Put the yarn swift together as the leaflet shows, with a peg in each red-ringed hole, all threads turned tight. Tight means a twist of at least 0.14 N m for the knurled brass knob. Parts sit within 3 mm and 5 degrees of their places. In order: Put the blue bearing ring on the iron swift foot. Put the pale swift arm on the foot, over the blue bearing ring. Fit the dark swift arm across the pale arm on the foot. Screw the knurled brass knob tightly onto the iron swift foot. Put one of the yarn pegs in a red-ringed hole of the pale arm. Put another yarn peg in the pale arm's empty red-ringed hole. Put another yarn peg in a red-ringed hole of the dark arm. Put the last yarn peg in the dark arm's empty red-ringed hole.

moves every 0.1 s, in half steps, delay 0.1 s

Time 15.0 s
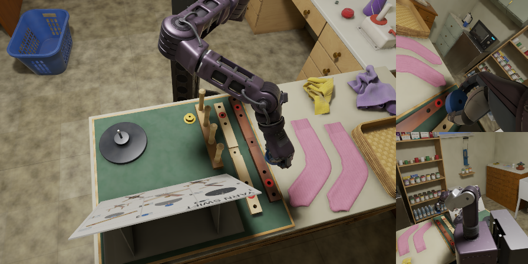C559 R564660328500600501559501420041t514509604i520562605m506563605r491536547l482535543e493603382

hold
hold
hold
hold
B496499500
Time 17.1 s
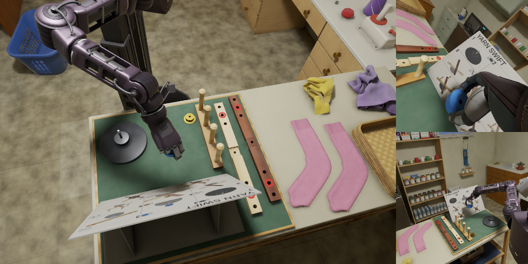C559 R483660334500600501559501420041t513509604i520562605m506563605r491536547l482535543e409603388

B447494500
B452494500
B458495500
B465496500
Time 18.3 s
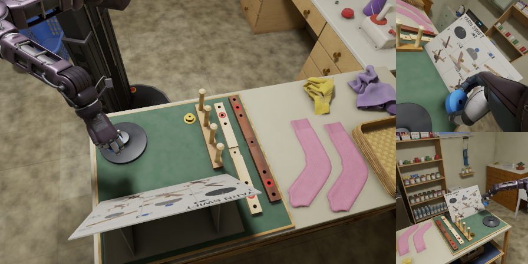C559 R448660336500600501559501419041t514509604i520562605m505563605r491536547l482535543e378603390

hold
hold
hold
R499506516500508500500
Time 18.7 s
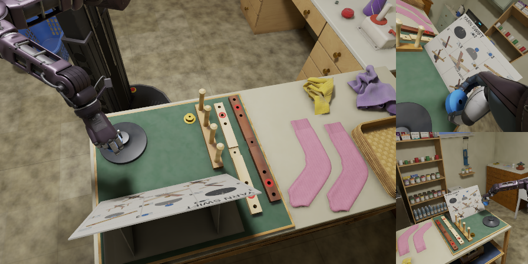C559 R448660336500600501559501419041t514509604i520562605m505563605r491536547l482535543e378603390

R495516532500516500500
R490526548500528502500
R488532558500536502500
R489534566500542500500
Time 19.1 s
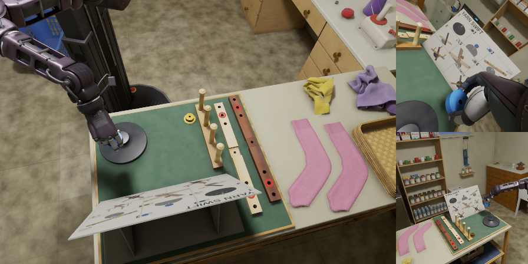C559 R446664343499600501548501412041t514509604i520562605m505563605r491536547l482535543e376602392

R489536566500544500500t500524496
R490532560500540500500
R492528552500534500500
R494520540500524500500
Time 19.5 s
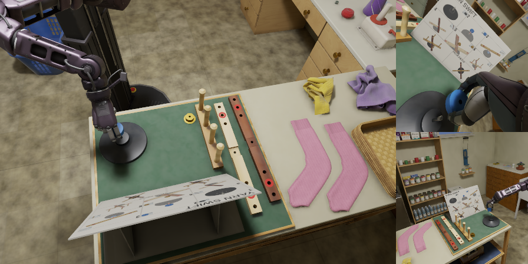C559 R444671355500600500522500402041t513509604i520562605m505563605r491536547l482535543e376604391

R497514528500516500500
R499506516500508500500
Re498508500
hold
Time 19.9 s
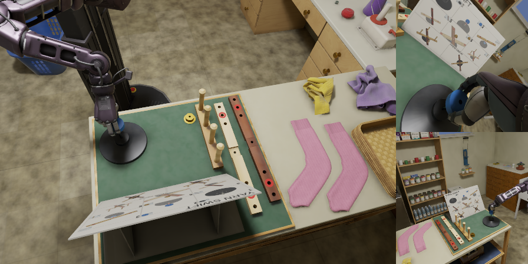C559 R443673360500600500512500401041t513509604i520562605m505563605r491536547l482535543e377605391

hold
hold
R502510496
R500518494
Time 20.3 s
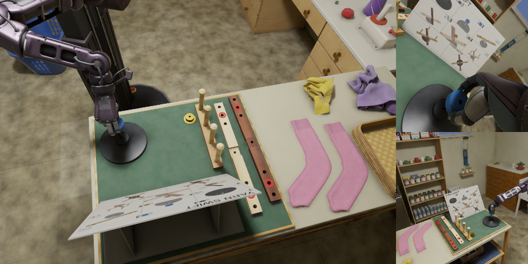C559 R443674359500600500512500401041t513509604i520562605m505563605r491536547l482535543e377605390

R502520494
R502516498
R502520502
R500524502
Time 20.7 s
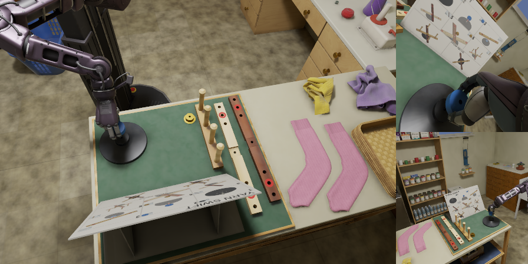C559 R443678358500600500512500401041t513509604i520562605m505563605r491536547l482535543e378606389

R502518502
hold
hold
hold
R500512502
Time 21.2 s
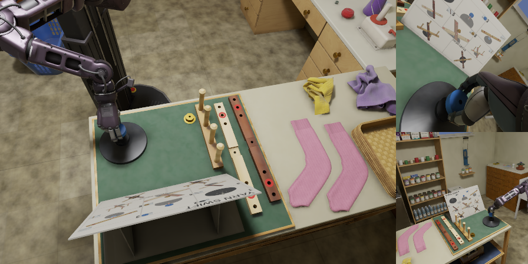C559 R443681358500600500512500401041t513509604i520562605m505563605r491536547l482535543e379607389

R500526502
R502536502
R502538502
R502534502
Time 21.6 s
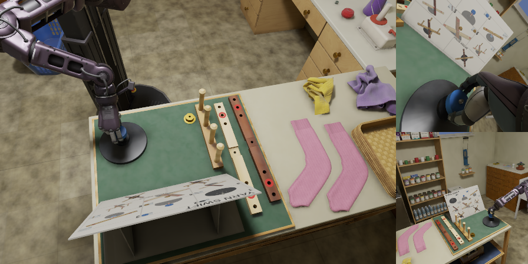C559 R443686358500600500512500401041t513509604i520562605m505563605r491536547l482535543e382608387

R502526502
R502514502
hold
hold
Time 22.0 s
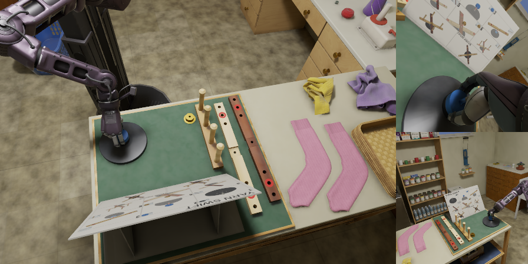C559 R443690358500600500512500401041t513509604i520562605m505563605r491536547l482535543e383609386

R500502502500502500500t500513499i499494499m500494498
R500502502500506500500t500499500i500499500m500499500
R500500502500506502500t500498500i500502500m500502500
R502498502500506502500t500496500i500504500m500504500
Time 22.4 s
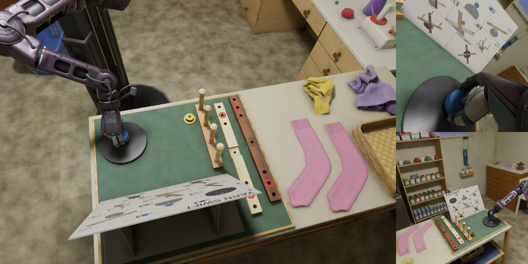C559 R443690358500600500509500400045t513506604i520563606m505564605r491536547l482535543e384609386

R502482502t500492500i500514500m500512500r500500501l500500501
R502462502500500500500t500492500i500514500m500513500r500499504l500499503
R502448502t500497500i500509500m500509500r500499503
R500446502500498500500t500501500m500503500r500499505l501498503
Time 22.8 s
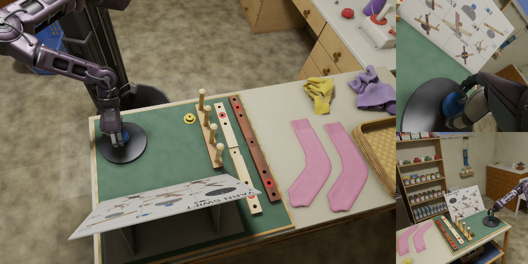C559 R443684358500600500508500400065t513499605i520577606m505577605r491535550l482534546e381608387

R502446502500498500500t500503500r500499504l501499503e475492515
R502444502500496500500r500499504l501499502
R502436500r500500502
R502428502l500500501e483466515
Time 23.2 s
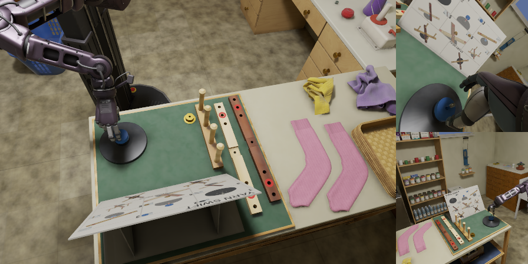C559 R443673358500600500510500401063t513502605i520577606m505577605r491533555l482532549e377605390

R502434502500498500500r500500501l500500501e491458514
R502446502e496458512
R502470502l500500501e500476506
hold
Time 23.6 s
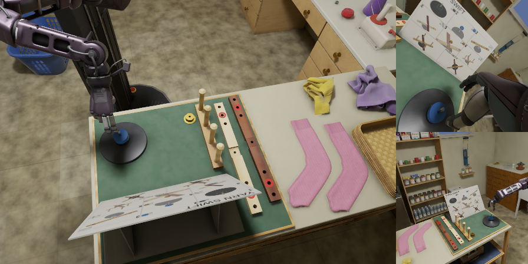C559 R443662358500600500511500401063t513502605i520577606m505577605r491533555l482532550e376598393

hold
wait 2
Ri500501500
Rt500497500i499504500m500502500r500499504l501500501
Rt500493500i498508500m499506500r500501521l501498512
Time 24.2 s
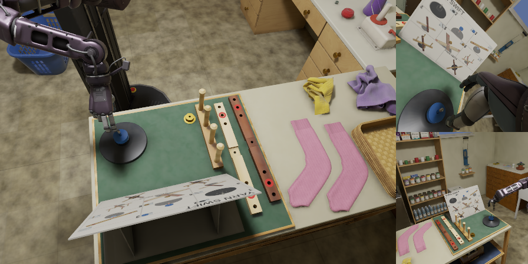C559 R443662358500600500511500401064t513501605i520578606m505577605r492533556l482532550e376598393

Rt500490499i498510499m499510500r498522542l499508532
Rt500491499i498508499m498510500r497552541l494535539
Rr497550524l493553524
Rr500535504l495542506
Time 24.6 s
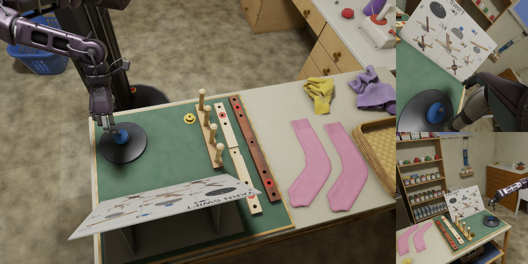C559 R443662358500600500511500401081t513490604i518588605m503588606r489575604l477562592e376598393

Rr501515498l500520496
Rm500501500l501510495
Rl500506497 B502501500
B508503500
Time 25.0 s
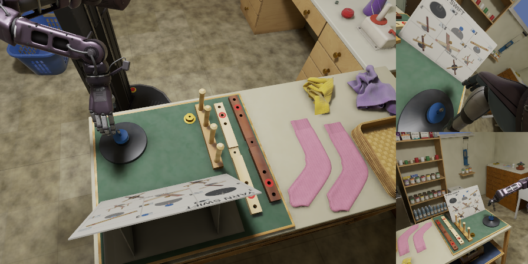C559 R443662358500600500511500401081t513490603i517588605m503590606r490590602l477585587e376598393

B517505500
B527508500
B535511500
B543513499
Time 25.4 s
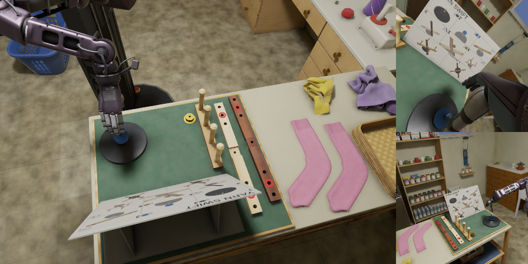C559 R454662360500600500511500401081t513490603i517588605m503590606r490590602l476588586e388598394

B548515499
B554517500
B559519500
B562520500
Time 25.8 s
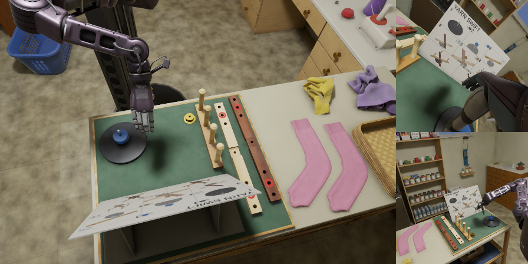C559 R478662362500600500511500401081t513490603i517588605m503590606r490590602l476588586e412598396

B564520499
B565520499
B565520500
B562520500
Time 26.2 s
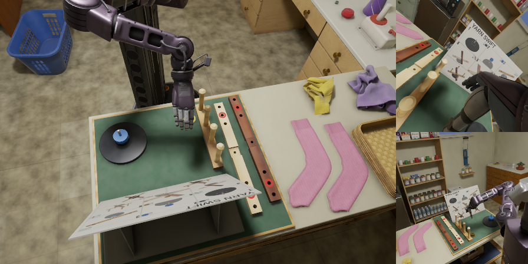C559 R508662365500600500511500401081t513490603i517588605m503590606r490590602l476588586e441598400

B560519500
B555517499
R498498502 B551516499
B545514500
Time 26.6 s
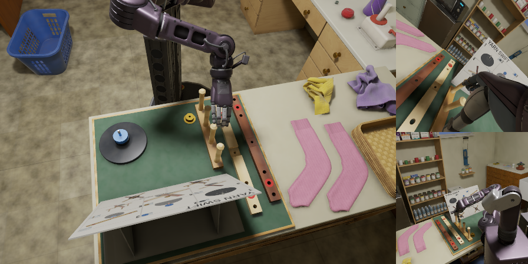C559 R534662368500600500510500401081t513490603i517588605m503590606r490590602l476588586e466598403

B538512500
B529509500
B520506500
B511503500
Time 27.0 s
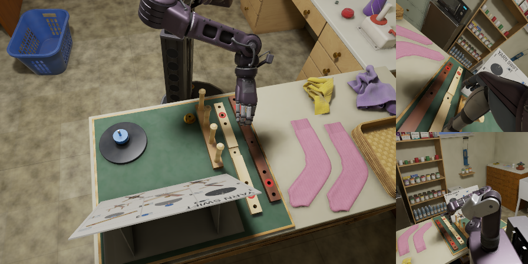C559 R548662370499600500510500401081t513490603i517588605m503590606r490590602l476588586e481598404

hold
hold
hold
hold
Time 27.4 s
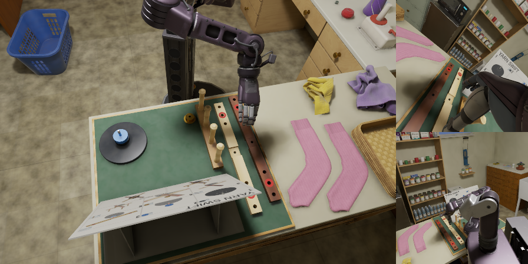C559 R548662370500600500510500401081t513490603i517588605m503590606r490590602l476588586e482598404

hold
hold
hold
hold
R498510496500512500500t500513501i500490501m500490500r500490500l501493504e514494493
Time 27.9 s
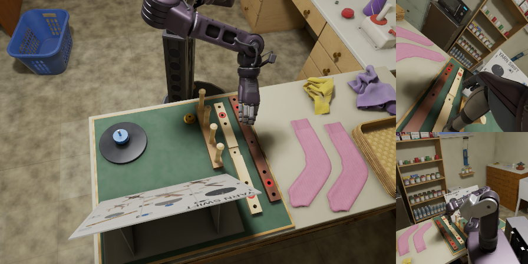C559 R548662370500600500510500401081t513490603i517588605m503590606r490590602l476588586e482598404

R494522488500524500500t500516501i500488501m500488500r500488500l501491504e523488487
R489534482500540500500i500489500m500489500r500488500l501491504e537486479
R485538477500552500500t499509500i500491500m500489500r500489500l500492503e549488474
R485542477498562502500i500497500m500495500r500495500l500493502e557494468
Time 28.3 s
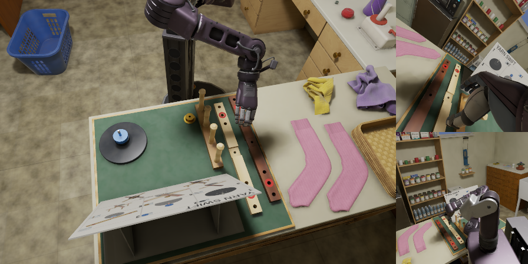C559 R547667367500600501491501400059t513505605i517575606m503578606r490577602l477578590e488595401

R485544479498568502500i500496500m500495500r500495500e565500467
R487544483500568500500t500503500i500501500m500500499e567508469
R487544485500568500500t501509499i500497499m500498499l500499500e561512472
R488544488500570500500t501503500i500499500m500499500e563518474
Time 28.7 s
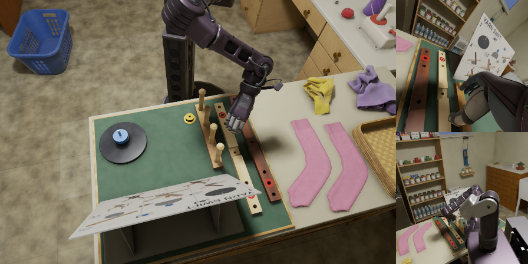C559 R543676362500600501448501415050t512510605i517572606m503572605r490571602l477572592e501596394

R490544490498570500500t501510499i500493500m500495500e567520477
R494542490498566500500t500495500i500499500m500498500e563520480
R496540490500560500500e555524484
R498536490500550500500e545526488
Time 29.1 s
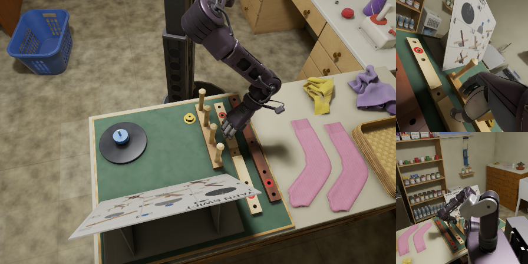C559 R542685360500600500414500448041t513514604i517568605m503569605r490570602l477571592e513600390

R498530492500538500500e534524491
R500520494500526500500e522518495
R500514496500516500500e514514497
R500508498500508500500e508508498
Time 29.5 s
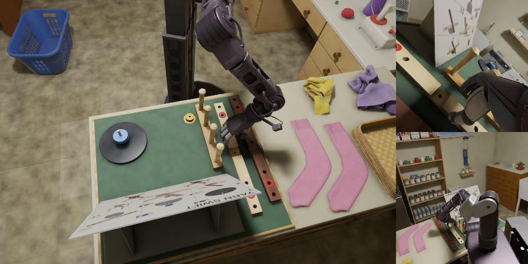C559 R542690358500600501404501471047t513510604i517569605m503569605r490570602l477571592e518604389

hold
hold
hold
hold
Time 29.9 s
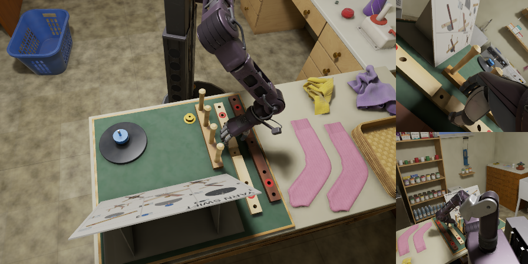C559 R542691357500600500404501473047t513509604i517569605m503569605r490570602l477571592e519604389

hold
R500498502
R498498502
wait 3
R498518502498502502500t500501500m500499500r500499500l500499500e502516498
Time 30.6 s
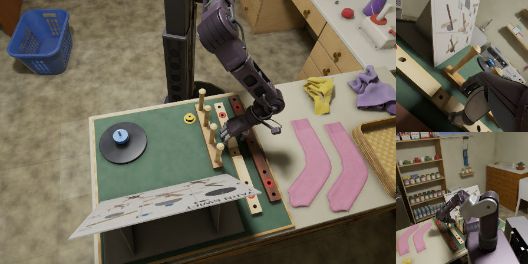C559 R541691357500600500404500473047t513509604i517569605m503569605r490570602l477571592e519604389

R496538502e500538496
R496546502e498546496
R500540502e498542496
R500522502e496528500
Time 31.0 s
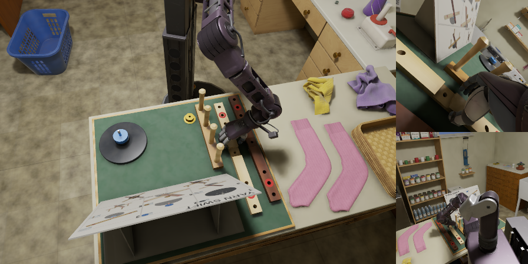C559 R541699357499600500404499474046t513510604i517569605m503569605r490570602l477570592e519611388

Re496514500
hold
hold
Rt500505500i500495500m500495500r500495500l500496500
hold
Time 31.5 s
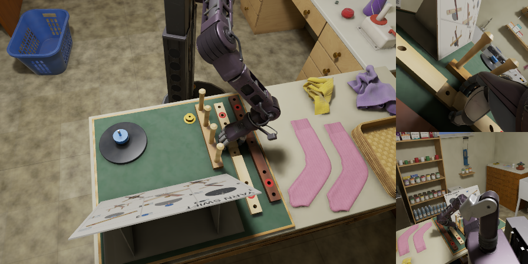C559 R541700357500600500403499474046t513510604i517569605m503568605r490569602l477570592e519613388

Rt500505500i500495500m500495500r500495500l500496500
Rt500499500i500495500m500496500r500495500l500496500
Ri500495500m500496500r500495500l500496500
Ri500495500m500496500r500495500l500496500
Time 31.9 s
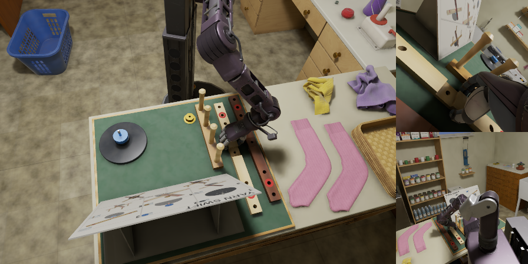C559 R541700357500600500404499474037t513513604i517562605m503562605r490563602l477565592e519613388

Ri500495500m500496500r500495500l500496500
Ri501500500m500496500r500495500l500496500
Rm500495500r500495500l500496500
Rt500503500i500499500m500501500r500499500l500494500
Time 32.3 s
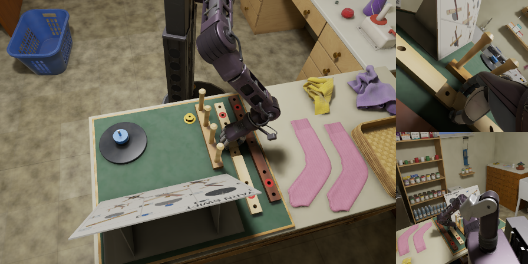C559 R541700357500600500403499474035t513511604i518559605m503558605r490557602l477560592e519613388

Rt501514498i499493498m500499499r500498499
Rt501525495i499487497m500496498r500497499
Rt502530492i500485496m500493498r500495499
hold
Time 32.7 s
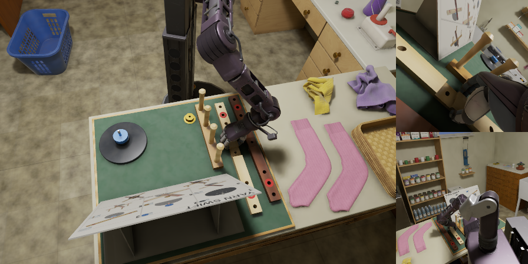C559 R541700357500600500404499474031t513514604i518557605m503557605r489557603l477554592e519613388

Rt502529491i500484495m501492497l500499500
Ri499484495r501494498
R500490502
R500470502e526450501
R500446502e544416506
R500424504e547394516
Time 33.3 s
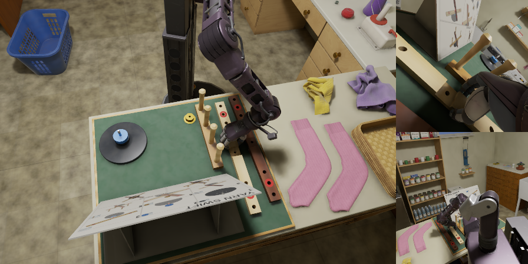C559 R541697357500600500404500474030t514514604i518557605m504557605r490556602l477554592e523604389

R500400508e541384528
R498380512e522382539
R495370522500500500500t500529492m500492498r500496499l500498499e514380551
R491370534e504384560
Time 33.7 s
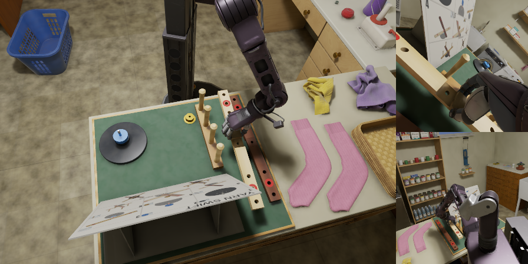C559 R540677359500600499404500474030t514514604i518557605m504557605r490556602l477554592e529580396

R488380554e489394566
R481400579e465412567
R476430599e458430560
R474462607e466446553
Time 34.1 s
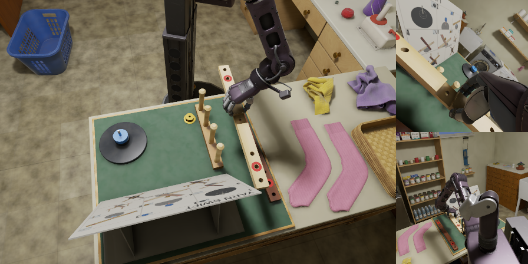C559 R537655370500600499404500474030t514514604i518557605m504557605r490556602l477552591e524561410

R476490597m500492497r500495499l501501501
R485510575502498500500
R492514546e486502497
R497508522e486508493
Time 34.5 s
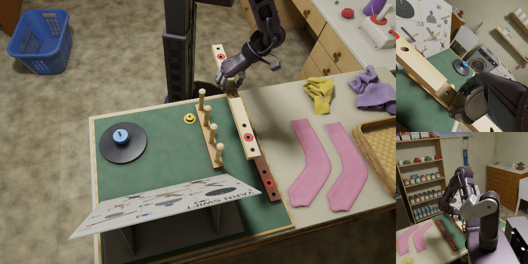C559 R533654388500600500404500473030t514514604i518557605m503557605r489556602l478553592e521556415

hold
Rt499529491l499500500
hold
hold
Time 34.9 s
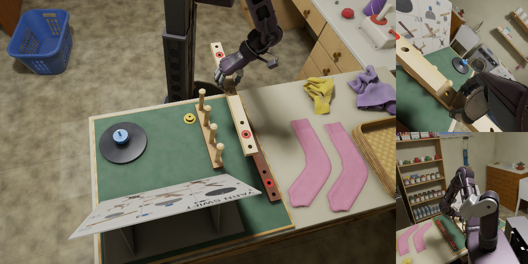C559 R533654389500600500404500473030t514514604i518557605m503557605r489556602l477553592e520557414

hold
B496500500
B486498500
B471497500
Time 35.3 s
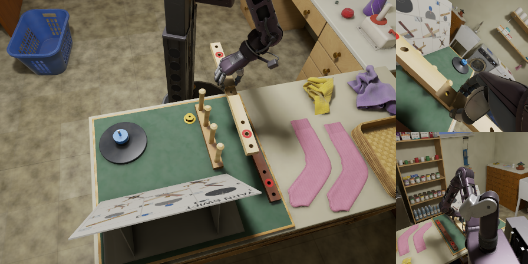C559 R532655389500600500404500473030t513514604i517557605m503557605r489556603l477553592e518557414

B458496500
B450495500
B447494500
B449495500
